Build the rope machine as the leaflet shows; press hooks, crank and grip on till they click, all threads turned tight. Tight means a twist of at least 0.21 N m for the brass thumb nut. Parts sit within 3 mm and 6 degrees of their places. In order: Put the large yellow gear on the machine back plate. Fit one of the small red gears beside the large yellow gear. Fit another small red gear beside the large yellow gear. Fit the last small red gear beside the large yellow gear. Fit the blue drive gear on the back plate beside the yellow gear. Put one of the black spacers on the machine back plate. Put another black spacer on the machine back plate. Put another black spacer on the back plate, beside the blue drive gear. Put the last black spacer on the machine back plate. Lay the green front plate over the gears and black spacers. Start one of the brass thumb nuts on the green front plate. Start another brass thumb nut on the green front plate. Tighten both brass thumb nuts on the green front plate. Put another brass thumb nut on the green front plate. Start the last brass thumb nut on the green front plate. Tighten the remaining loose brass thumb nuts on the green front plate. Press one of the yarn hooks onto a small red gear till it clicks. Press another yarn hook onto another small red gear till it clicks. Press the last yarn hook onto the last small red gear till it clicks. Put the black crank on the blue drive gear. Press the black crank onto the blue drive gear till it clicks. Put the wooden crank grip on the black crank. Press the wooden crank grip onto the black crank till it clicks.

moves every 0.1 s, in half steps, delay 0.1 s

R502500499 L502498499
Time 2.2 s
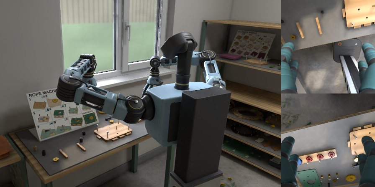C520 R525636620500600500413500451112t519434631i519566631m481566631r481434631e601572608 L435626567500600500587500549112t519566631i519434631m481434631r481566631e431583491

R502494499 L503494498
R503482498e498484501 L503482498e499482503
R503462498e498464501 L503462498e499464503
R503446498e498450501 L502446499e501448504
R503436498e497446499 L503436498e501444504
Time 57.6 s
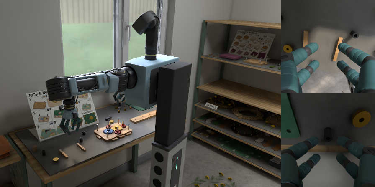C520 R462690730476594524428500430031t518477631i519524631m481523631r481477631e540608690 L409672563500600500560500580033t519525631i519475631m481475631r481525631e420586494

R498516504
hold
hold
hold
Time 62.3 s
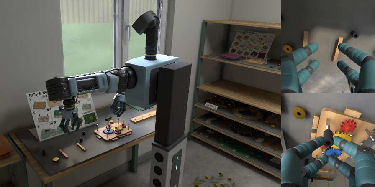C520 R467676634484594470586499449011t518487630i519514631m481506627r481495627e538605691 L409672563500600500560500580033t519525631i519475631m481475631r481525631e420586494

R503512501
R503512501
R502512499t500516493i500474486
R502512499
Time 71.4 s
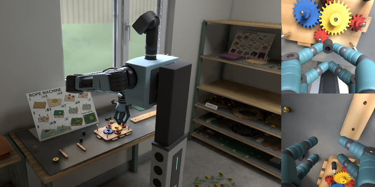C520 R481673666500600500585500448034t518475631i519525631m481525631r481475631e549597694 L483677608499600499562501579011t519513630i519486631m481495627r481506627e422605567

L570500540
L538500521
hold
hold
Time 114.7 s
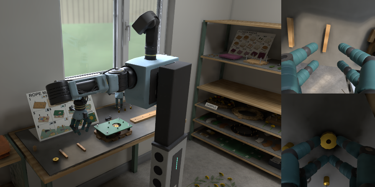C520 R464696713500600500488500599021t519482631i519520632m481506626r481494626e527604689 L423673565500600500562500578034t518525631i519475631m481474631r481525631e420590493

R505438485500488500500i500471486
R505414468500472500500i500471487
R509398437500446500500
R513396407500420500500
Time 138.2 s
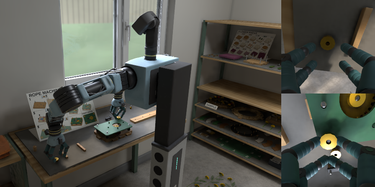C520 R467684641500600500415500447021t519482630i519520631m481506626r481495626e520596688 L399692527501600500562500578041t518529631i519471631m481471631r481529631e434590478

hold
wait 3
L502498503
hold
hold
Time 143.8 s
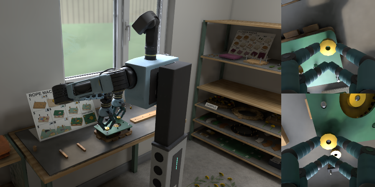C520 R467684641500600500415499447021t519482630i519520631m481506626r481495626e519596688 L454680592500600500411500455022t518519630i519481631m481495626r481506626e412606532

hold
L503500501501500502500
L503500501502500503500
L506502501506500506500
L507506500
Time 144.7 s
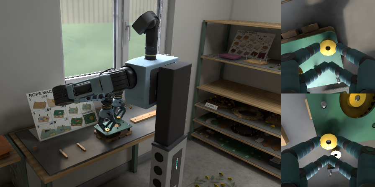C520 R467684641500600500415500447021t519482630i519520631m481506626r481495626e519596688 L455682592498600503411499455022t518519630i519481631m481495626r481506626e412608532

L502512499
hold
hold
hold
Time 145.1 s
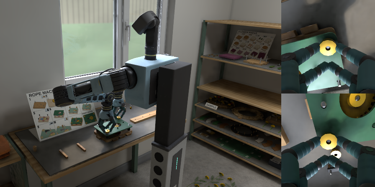C520 R467684641500600500415499447021t519482630i519520631m481506626r481495626e519596688 L455684592498600503411499455022t518519630i519481631m481495626r481506626e412608532

R506500501502524499500t500517494i500469485m500487493r500512493 L506500501500524500500t500482493i500529487m500512494r500487494
R509500503500554500500r500513493 L511500502500554500500i500529486m500513493r500487493
R517500503500592500500 L516502502500592500500e494480520
R523500502500620500500t500517493 L520502501500620500500e492470527
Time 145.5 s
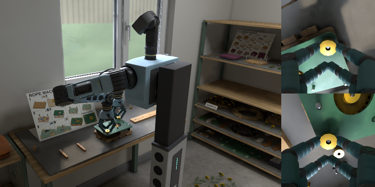C520 R469684642500600500404500473021t518482631i519520631m481506626r481495626e521597688 L456684593499600503402499482021t518519630i519481631m481495626r481506626e412607533

R525500498500636500500 L522500497500636500500t500481493e494468530
R524500493500642500500 L523500492500642500500e493464529
R521500488500644500500 L521500488500644500500
R519500485500646500500 L518502483500646500500
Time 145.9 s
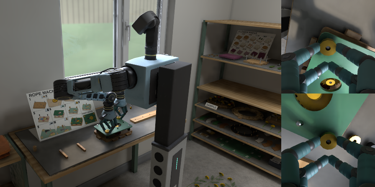C520 R472684641500600500416500554021t518482630i519520631m481506626r481495626e525601689 L460684592502600503421499562021t518519630i519481631m481495626r481506626e410601538

R516500480500646500500 L516502480500646500500e495464522
R512500478500646500500 L509500477500646500500e497460521
R506500477500646500500 L505500478500646500500e499458524
R501500476500646500500 L499502477500644500500e499452524
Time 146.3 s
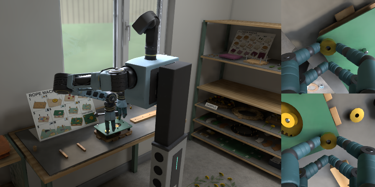C520 R474684638500600500489500599021t518482631i519519631m481506626r481495626e527607688 L461684588503600501499499600021t518518630i519481631m481495626r481506626e410594542

R495500477500646500500 L495502477500644500500e500464514
R490500478500644500500 L491500479500644500500e500482500
R485500481500644500500 L486500483497646499500e499496491
R483500485500646500500 L481500486497646499500e498504482
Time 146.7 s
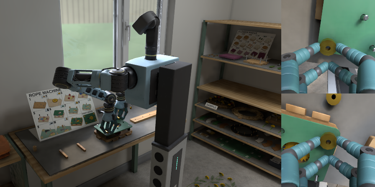C520 R473684634500600500570500571021t518482630i519519631m481506626r481495626e527613685 L460684585502600498577499564021t518518630i519481631m481495626r481506626e410589543

R479500490500646500500 L480502492500646500500e498510479
R480500494501646502500 L480502494500646500500e497502485
R478500500501644502500 L478502500500646500500e499500491
R479500504501644502500 L480502506498646501500e499504496
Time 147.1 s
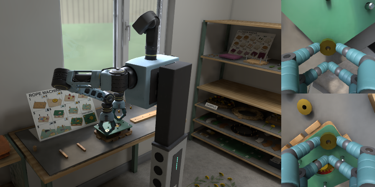C520 R469684633500600500599500490021t518482630i519519631m481506626r481495626e527619682 L456684584500600497598499480021t518518630i519481631m481495626r481506626e409590540

R481500510500646500500 L483500511498644501500e499498503
R483500514500646500500 L486502514500644500500e502500506
R488500518500646500500 L488502518500646500500e503492515
R492500520501644502500 L492500520500646500500e503498512
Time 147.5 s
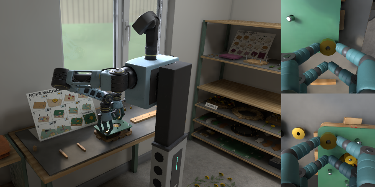C520 R466684635501600500554499416021t518482630i519519631m481506626r481495626e528625679 L453684586498600498547499412021t518518630i519481631m481495626r481506626e409589541

R498502523501644502500 L497500521499646503500e503496519
R503502522500638500500 L503502522501640502500
R504500517500608500500 L504502517500608500500
R505500511500568500500 L505500511500570500500
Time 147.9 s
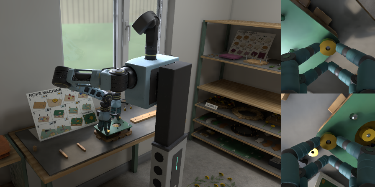C520 R465684639500600499476499403021t518482630i519519631m481506626r481495626e532629677 L453684590497600501467500406021t518518630i519481631m481495626r481506626e410587544

R503500505502534499500 L503500505498536501500
hold
hold
hold
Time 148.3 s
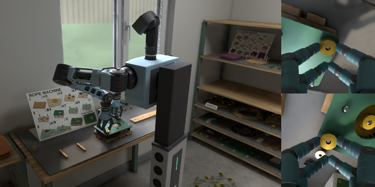C520 R465684639501600500461500408021t518482630i519519631m481506626r481495626e532630676 L453684590497600501452499412021t518518630i519481631m481495626r481506626e410586546

hold
R502498499501494502500t500509497i499483494m500493497r500507497 L502500499501496502500t500490497i500516495m500507497r500493497
R502496499501488502500t500501500i500501500m500499500r500499500 L502498499500488500500t500501500i500501500m500499500r500499500
R499496496500470500500t500498500i500502500m500502500r500498500 L499498496500470500500t500502500i500498500m500498500r500502500
R499496491500448500500t500496500i500504500m500504500r500496500 L499498491500448500500t500504500i500496500m500496500r500504500
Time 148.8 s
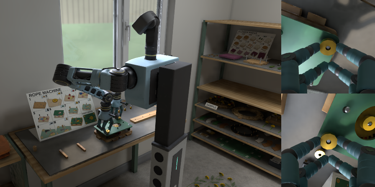C520 R465684639500600500468500405025t518481631i519522631m481507627r481493627e532630677 L453684590496600500459499409025t518521631i519479631m481493627r481507627e410586545

R502498484500414500500t500493500i500505500m500511502r500489502 L500500486501416502500t500506500i500494500m500489502r500511502
R506498480500388500500t500493500i500505499m500513503r500486503 L502500482503388501500t500506500i500493500m500486503r500514503
R507498478500372500500t500497500i500503499m500513503r500486503 L506500480502370499500t500504500i500497500m500487503r500513503
R510498479500366500500i500499500m500510502r500490502 L507500481500366500500t500500501m500490503r500510502
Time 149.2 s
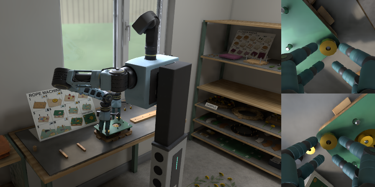C520 R466684636500600500528500404037t518474631i519527631m481519629r481481629e529626678 L453684588497600499519500402038t518527631i519473631m481481629r481519629e409591540

R512500482499364498500i500499500 L510500482500364500500t500499500i500501500
R514500486499364498500m500504501r500497501 L513500484501364502500m500496501r500504501
R518500491499364498500r500498501 L516500487501364502500i500501500
R519498492500364500500 L518500491500364500500e505530478
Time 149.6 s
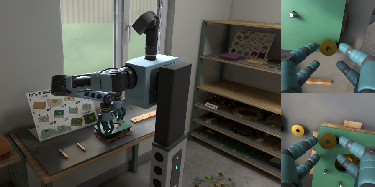C520 R468684634500600500590500457035t518474631i519526631m481525631r481475631e527622681 L455684585498600497585500448036t518526631i519474631m481475631r481525631e410598534

R522498497500364500500 L520500494500364500500
R522500500500364500500 L521498498500364500500
R519500504500364500500 L521498503501364502500
R519500507499364498500e498462518 L518500505501364502500
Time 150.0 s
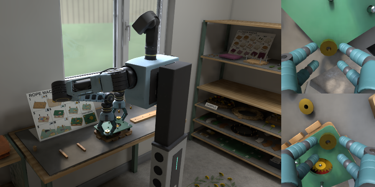C520 R471684634500600501593500538035t518474631i519526631m481525631r481475631e527616684 L458684584501600496596500528036t518526631i519474631m481475631r481525631e411604531

R517498511499364498500 L515500509501364502500
R514498514499364498500 L515500512502364499500
R509498518500364500500 L512500514502364499500
R507500517500364500500 L508500516500364500500
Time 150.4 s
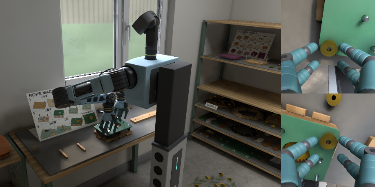C520 R473684636500600500534499594035t518474631i519526631m481525631r481475631e527610687 L460684586504600499544499590036t518526631i519474631m481475631r481525631e413611528

R502500518500364500500 L504500517500364500500e513530494
R498500518500364500500 L502500518501364502500e512528497
R495498518500364500500 L497500517501364502500
R491498515500364500500 L493500514500364500500
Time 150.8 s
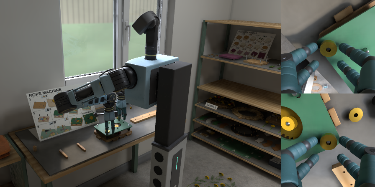C520 R473684639500600500453499588035t518474631i519526631m481525631r481475631e526605688 L460684590503600502463499593036t518526631i519474631m481475631r481525631e416616527

R489498512499364498500 L491500511500364500500
R485498510499364498500 L488500510500364500500
R484498505500362500500 L486500507501364502500
R481498503500364500500 L484500505501364502500e517526486
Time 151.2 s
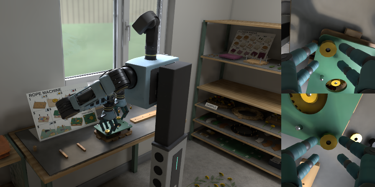C520 R471684641500600500403500525035t518474631i519526631m481525631r481475631e524600689 L458684592501600503406500534036t518526631i519474631m481475631r481525631e419622525

R483500499500364500500 L484500501501364502500e517522486
R482500498500372500500 L483498499501372502500
R489500498500410500500 L487498499500410500500
R493498497500454500500
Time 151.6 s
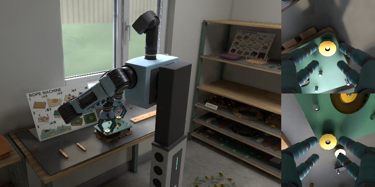C520 R467684641500600500412500452035t518474631i519526631m481525631r481475631e519597687 L455684592498600503408499461036t518526631i519474631m481475631r481525631e422626522

hold
hold
hold
R503500501500504500500t500505500i500495500m500495500r500506500 L504500499501504502500t500494500i500506500m500505500r500495500
R503500501500508500500t500511500i500489500m500489500r500511500 L506500501501508502500t500488500i500512500m500511500r500489500
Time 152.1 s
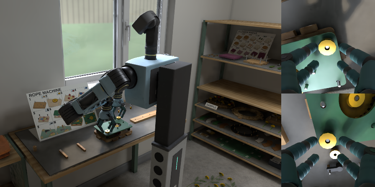C520 R467684641500600500416500446035t518475631i519526631m481525631r481475631e519597687 L455684592498600503410499456035t518526631i519474631m481475631r481525631e422626522

R506500501500510500500t500511500i500489500 L506500501500510500500t500498500i500503500m500503500r500497500
R506500501501514502500t500503499i500494498m500494498r500506498 L506500501500514500500t500494498i500512496m500511497r500489497
R506500501501532502500t500509496i500484494m500487494r500513494 L507500503500532500500t500488495i500521491m500518492r500481492
R508500502500558500500t500515492i500474487m500479489r500521488 L511500502500558500500t500482492i500527487m500525488r500475488
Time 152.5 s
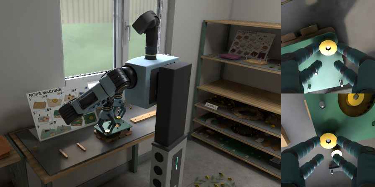C520 R468684642500600500412500453024t518480631i519521631m481515630r481485630e520597688 L455684593498600503407499462024t518520631i519480631m481484630r481516630e422626523

R516500502500592500500t500514494i500477490m500484492r500517492 L516498502500592500500m500518491
R522498500500620500500t500517494i500475490m500488495r500512495e522512507 L521498498500620500500t500481492i500528487m500514493r500486493
R525498498500636500500i500475489m500489495r500512495e524514508 L523498495500636500500t500481493
R524498493500642500500t501519493i500472487m500486493r500514493 L522498490500644500500
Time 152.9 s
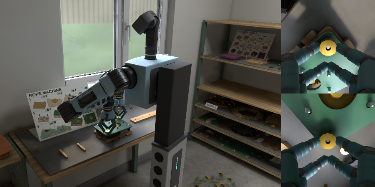C520 R470684642500600500400500508022t518481630i519519630m481506626r481494626e523600689 L458684593500600504402499519022t519519630i519481630m481494626r481505626e419623525

R521498488500646500500 L520498487498644501500e476464518
R519498485500646500500 L518498483498646501500
R516498480500646500500 L513498480498646501500
R512498478500646500500 L507498478499644498500
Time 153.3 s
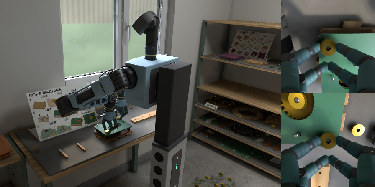C520 R473684640500600500443500582021t519482630i519519631m481506626r481495626e527604689 L461684591502600502453499588022t519519630i519481630m481494626r481505626e416617528

R506498477500646500500 L502498477500644500500
R501500476501646502500 L499498477500644500500
R496500476501646502500 L493498478498646501500e483460511
R491498479501646502500 L490498481498646501500e483456514
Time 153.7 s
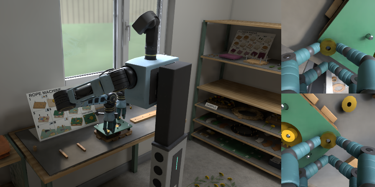C520 R474684636500600500529500596021t519481630i519519631m481506626r481495626e527611687 L461684587503600500538499592022t519519630i519481631m481494626r481505626e413610529

R488498482500644500500 L485498484498646501500e484456513
R484498487500644500500 L482498488500644500500e487456513
R482498490500646500500 L480498492500644500500
R480498494501646502500 L481498496500646500500
